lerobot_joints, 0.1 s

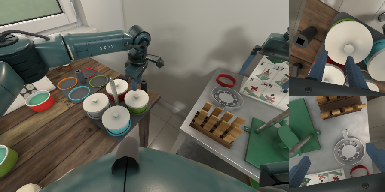R joints 98 83 -77 107 -83 110 -109, 369 -430 248, 0 0 -100, 70 71 0, 110. L joints 94 4 -96 71 -89 89 -53, 507 -17 130, 4 8 -100, -87 49 0, 37. Torso joints 325. Base. Camera 108 -9 492, 67 -7 -74, -11 -99 0
{"right_j1.pos": 98.1, "right_j2.pos": 82.7, "right_j3.pos": -77.2, "right_j4.pos": 107.1, "right_j5.pos": -82.7, "right_j6.pos": 109.8, "right_j7.pos": -109.4, "right_grip.pos": 100, "left_j1.pos": 93.9, "left_j2.pos": 4.4, "left_j3.pos": -96.3, "left_j4.pos": 71.3, "left_j5.pos": -88.6, "left_j6.pos": 88.6, "left_j7.pos": -52.5, "left_grip.pos": 33, "t1.pos": 325.0, "forward.pos": 0.0, "left.pos": 0.0, "turn_left.pos": 0.0}

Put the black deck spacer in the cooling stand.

{"right_j1.pos": 98.2, "right_j2.pos": 82.7, "right_j3.pos": -77.2, "right_j4.pos": 107.1, "right_j5.pos": -82.7, "right_j6.pos": 109.8, "right_j7.pos": -109.4, "right_grip.pos": 100, "left_j1.pos": 90.2, "left_j2.pos": 7.8, "left_j3.pos": -90.7, "left_j4.pos": 66.0, "left_j5.pos": -83.3, "left_j6.pos": 84.4, "left_j7.pos": -52.8, "left_grip.pos": 53, "t1.pos": 325.0, "forward.pos": -0.2, "left.pos": 0.2, "turn_left.pos": 0.0}
